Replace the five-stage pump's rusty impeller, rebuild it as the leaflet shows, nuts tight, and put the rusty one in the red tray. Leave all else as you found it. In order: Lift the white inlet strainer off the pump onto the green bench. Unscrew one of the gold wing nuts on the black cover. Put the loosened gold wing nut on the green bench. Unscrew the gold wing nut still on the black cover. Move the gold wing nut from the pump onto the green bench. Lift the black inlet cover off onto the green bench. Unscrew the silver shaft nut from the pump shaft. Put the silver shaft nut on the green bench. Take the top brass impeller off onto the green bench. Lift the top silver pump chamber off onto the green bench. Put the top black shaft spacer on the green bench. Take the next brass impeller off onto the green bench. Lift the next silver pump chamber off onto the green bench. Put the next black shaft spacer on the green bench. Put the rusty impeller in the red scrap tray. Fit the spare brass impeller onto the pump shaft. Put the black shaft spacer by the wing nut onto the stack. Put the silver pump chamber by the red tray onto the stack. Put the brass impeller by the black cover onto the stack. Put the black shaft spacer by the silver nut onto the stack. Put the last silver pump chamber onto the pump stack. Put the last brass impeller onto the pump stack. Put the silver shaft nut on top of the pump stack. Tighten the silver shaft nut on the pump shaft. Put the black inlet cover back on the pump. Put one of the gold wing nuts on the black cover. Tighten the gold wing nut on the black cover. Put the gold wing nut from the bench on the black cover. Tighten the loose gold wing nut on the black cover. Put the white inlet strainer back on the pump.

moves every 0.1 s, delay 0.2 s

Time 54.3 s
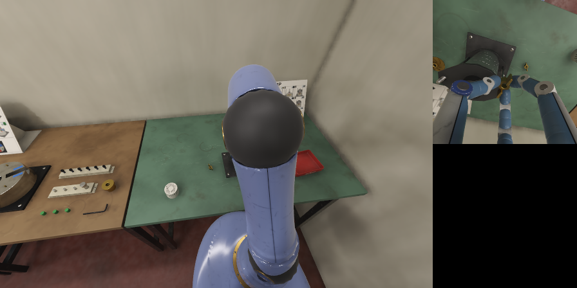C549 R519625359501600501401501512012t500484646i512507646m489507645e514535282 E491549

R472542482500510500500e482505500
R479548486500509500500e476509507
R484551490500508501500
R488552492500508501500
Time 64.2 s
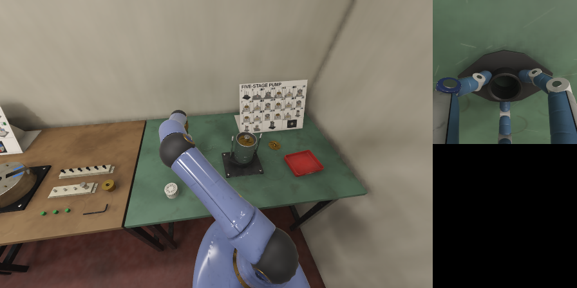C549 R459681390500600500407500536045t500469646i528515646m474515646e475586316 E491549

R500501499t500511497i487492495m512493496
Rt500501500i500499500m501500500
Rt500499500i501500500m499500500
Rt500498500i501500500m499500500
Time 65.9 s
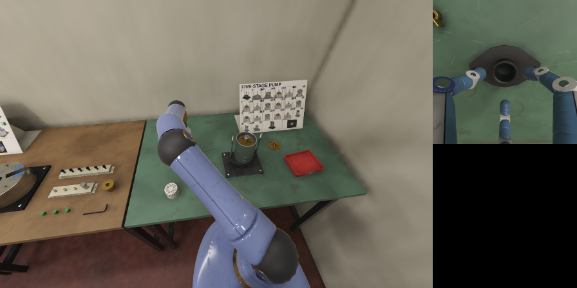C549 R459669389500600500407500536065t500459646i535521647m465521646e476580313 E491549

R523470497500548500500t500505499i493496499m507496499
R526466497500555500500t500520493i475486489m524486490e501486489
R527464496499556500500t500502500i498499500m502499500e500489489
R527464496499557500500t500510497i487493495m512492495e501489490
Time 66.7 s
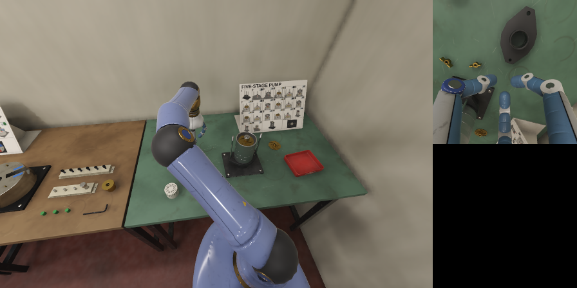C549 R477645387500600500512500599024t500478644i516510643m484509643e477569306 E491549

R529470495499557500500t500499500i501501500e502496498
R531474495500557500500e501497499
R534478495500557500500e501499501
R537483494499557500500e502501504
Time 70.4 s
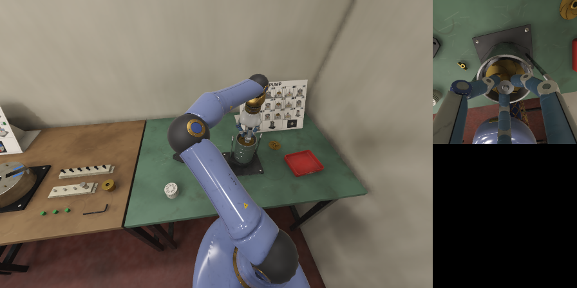C549 R535635377500600500593500463020t500483646i516510646m483509646e486565312 E491549

R501499500500443500500e515483493
R501499500500443499500
R501500501500442499500
R501500501500442500500e517484495
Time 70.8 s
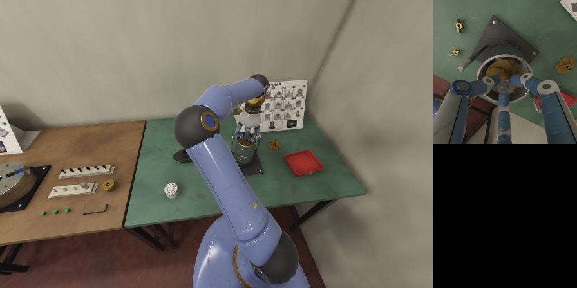C549 R535635377500600500594500533020t500483646i516509646m483509646e491559310 E491549

R501500501500443500500
R500500501500443500500
R500500501500443500500i480487487m525490486e518488495
R500500502500443500500
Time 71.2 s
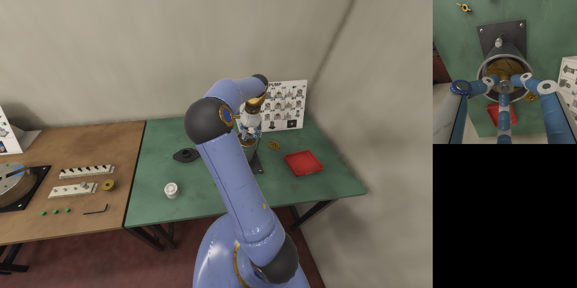C549 R536635377500600500529500596020t500483646i516509646m483508646e500551307 E491549

R500500501500442500500
R500500501500442500500e516491497
R499500501500443500500
R498500501500443500500
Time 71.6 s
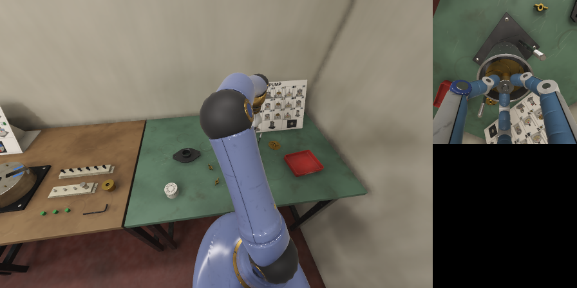C549 R536635377500600500448500586020t500483646i517508646m484509646e507547305 E491549

R498500501500443500500i478489487m523490486
R498500501500442500500e513495498
R498500500500442500500
R498500500500443500500
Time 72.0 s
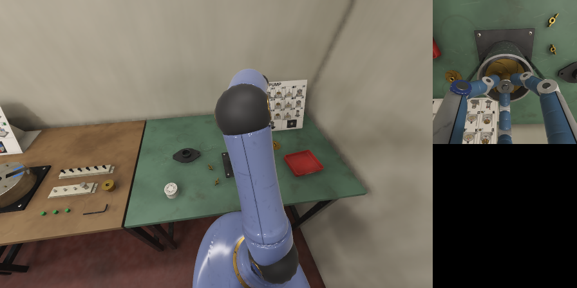C549 R536635377500600500405500530020t500483646i517508646m484509646e512544304 E491549

R498500500500447500500
R498500500500466500500e505499499
R498500500500487500500
hold
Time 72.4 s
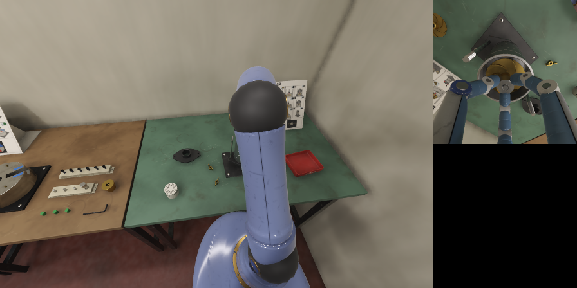C549 R536635377500600500413500452020t500483646i517508646m484509646e518543303 E491549

R498500499500500501500i477490487m522489487
hold
hold
R499500500500500500500
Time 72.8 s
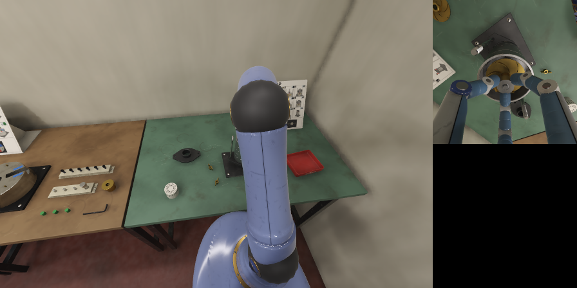C549 R536634377500600500419500441020t500483646i517508646m484509646e518542303 E491549

hold
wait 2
R498500499500500500500t500515493i480492489m519490489
Rt500507497i491496496m508496496
R498501499499500501500t500499500i501500500m500501500
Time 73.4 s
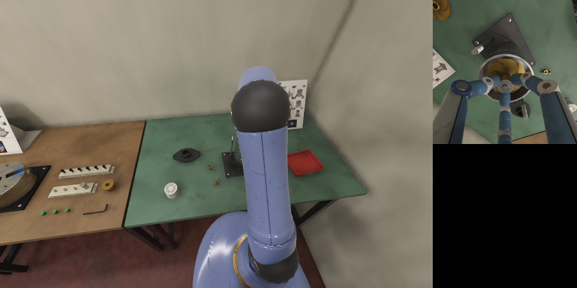C549 R536634377500600500420501440020t500483646i517508646m484509646e518542303 E491549

Rm499501500
R498501500500504500500t500499500i501501500m499501500
R499501500500510500500t500499500i501502500m498501500
R499500499500528500500t500496499i503503500m496502500
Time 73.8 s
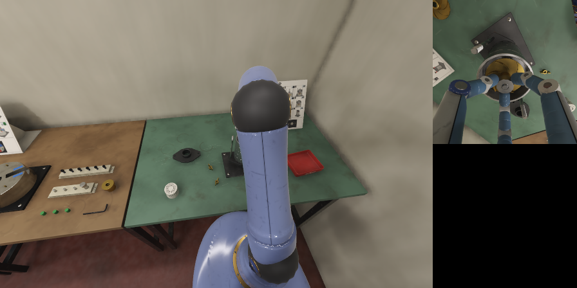C549 R536634377500600500420500440024t500480647i519509646m483509646e518542303 E491549

R500500500500546500500t500493499i505505500m495503500
R500500500500556501500t500493499i503503500e487505503
R501500500500557501500t500497500m497502500
R500500500499557500500
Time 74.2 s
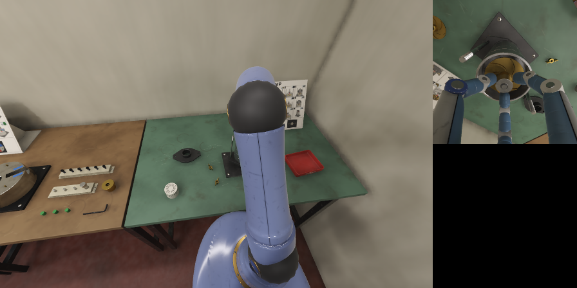C549 R535634377500600500404500473032t500476646i522512647m480511646e516543303 E491549

R500500499499557500500e484507503
R500500500500557500500
R500500500500557500500
R501500500500557500500e483509504
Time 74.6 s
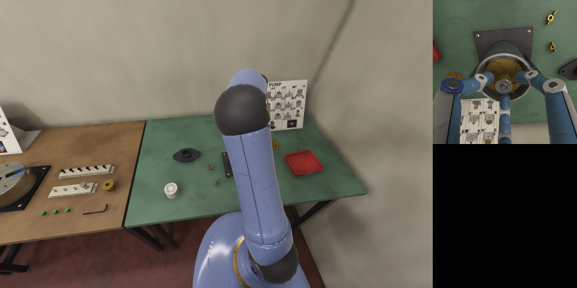C549 R535634377500600500415500553038t500473646i523513647m477513646e510545304 E491549

R501500500500557501500
R500500500500557501500e481511504
R500499500500557500500
R500500500500556500500
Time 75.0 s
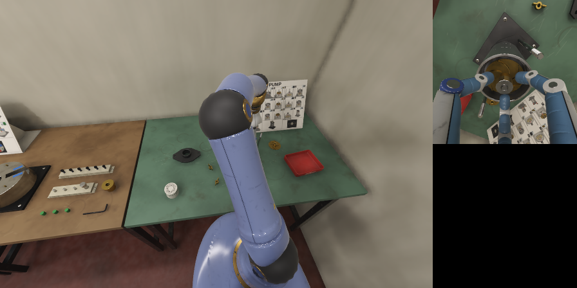C549 R535634377500600500481500598038t500473646i523513647m477513646e504549306 E491549

R500500500500557500500e482514505
R501500500500557500500
R500500500500557500500e481518507
R501500500501557500500
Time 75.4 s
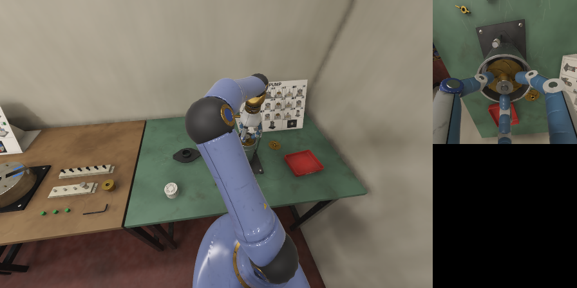C549 R535634377500600500559500580038t500473646i523513647m477513646e496554308 E491549

R500500500501556500500
R500500500500556501500e486518507
R500500500500557501500
R500500500500557500500
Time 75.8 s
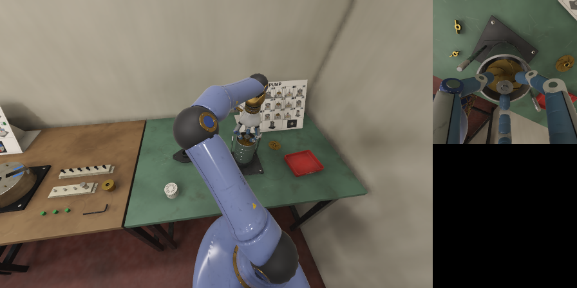C549 R535635377500600500600500501038t500473646i523513647m477513646e488563311 E491549

R501499500500557500500e488520508
R501499500500557501500
R500500500500557501500
R500500500500556500500e492519507
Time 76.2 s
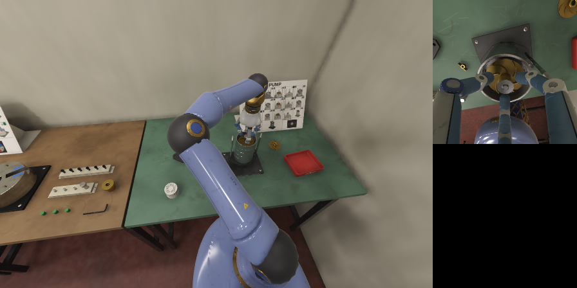C549 R536634377500600500568500427038t500473646i523513647m477513646e483571314 E491549

R500500500500553500500
R500500500500534500500
hold
R500500500500502500500
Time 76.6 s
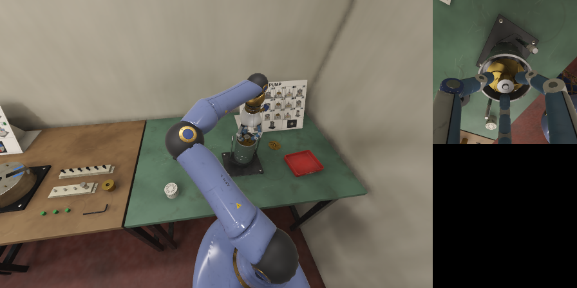C549 R535635377500600500498500400038t500473646i523513647m477513646e480577316 E491549

hold
hold
Rt500502500i497499500m502499500
Rt500507500i493496500m507496500
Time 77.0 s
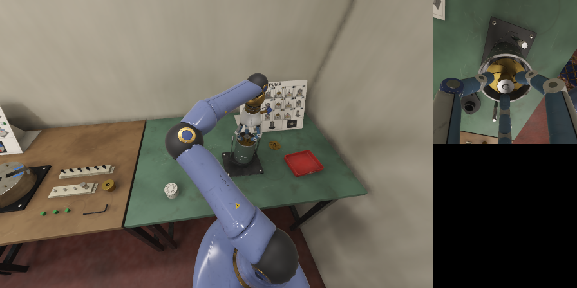C549 R535635377500600500493500400038t500473646i523513647m477513646e480577317 E491549

Rt500511500i490494500m510494500
Rt500511500i490494500m510494500
Rt500500499i497498498m502499498
Rt500503497i490495494m509496494
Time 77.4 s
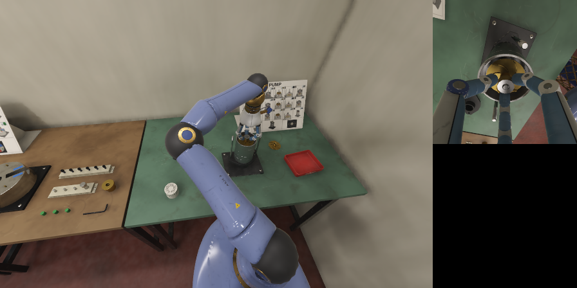C549 R535635377500600500493500400024t500481646i518510647m482510647e480577317 E491549

Rt500510493i483490488m516491489
Rt500514493i479488487m520489488
R500499500500496500500i479488487m520489488
R500499500500477500500e502494498
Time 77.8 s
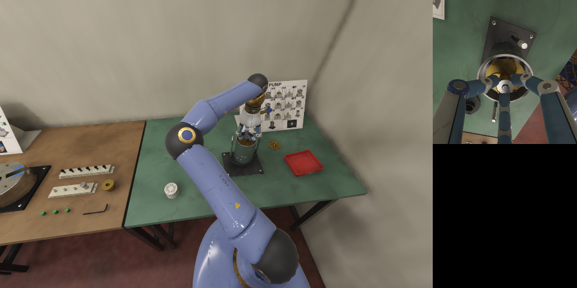C549 R535635377500600500493500400021t500482645i517509646m483509645e480577317 E491549

R500499500500456500500
R500499500500445500500m521490488e507483493
R500499500500443500500
R500499500500442500500e509482493
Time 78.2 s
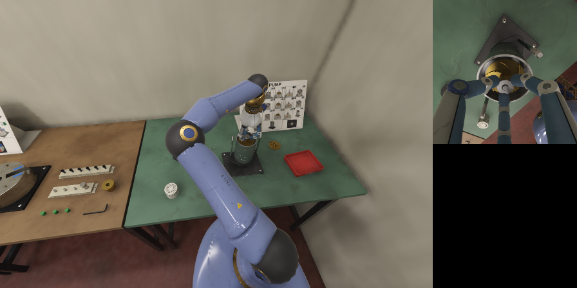C549 R535635377500600500535500406021t500482645i516509646m483508645e481575316 E491549

R501499500500442500500
R500499500500443499500
R500499500500443499500e512482492
R500499500500442500500
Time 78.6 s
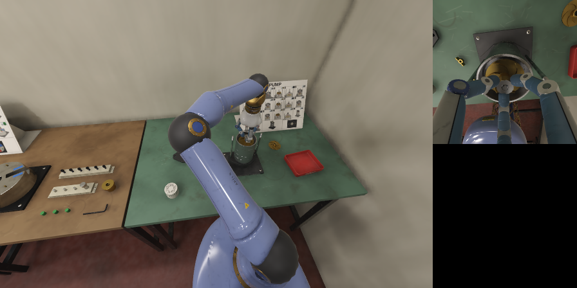C549 R536635377500600500593500462021t500482645i516509646m483508645e485567313 E491549

R500499500500442500500e514483494
R501499500500443500500
R500500501500443499500m522492488
R500500501500442500500e517485494
